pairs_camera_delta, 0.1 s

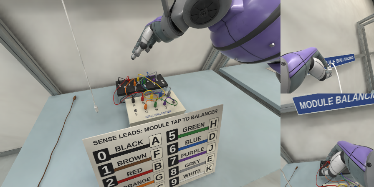R -19 -143 338, -64 52 56, 3 -71 70, 16, tips 15 25 124, 15 68 126, 6 44 74, -10 40 66. L -189 -326 196, 65 7 76, -1 100 -8, 1, tips 16 -36 124, 16 -58 125, 7 -45 62, -10 -43 56. Base. Head 0 46. Camera 510, 0 -70 -72

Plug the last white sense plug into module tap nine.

R: position x=-16 y=-1 z=+1 rotation rx=+0.0 ry=-1.4 rz=-1.1 grip=+1 thumb thumb_x=+0 thumb_y=+0 thumb_z=+0 index index_x=+0 index_y=+0 index_z=+0 middle middle_x=+0 middle_y=+0 middle_z=+0 ring ring_x=+0 ring_y=+0 ring_z=+0 | L: position x=+0 y=-39 z=-40 rotation rx=+0.2 ry=-0.1 rz=-0.2 grip=-1 thumb thumb_x=+2 thumb_y=-14 thumb_z=-5 index index_x=+2 index_y=+14 index_z=-5 middle middle_x=+0 middle_y=+0 middle_z=+0 ring ring_x=+0 ring_y=+0 ring_z=+0
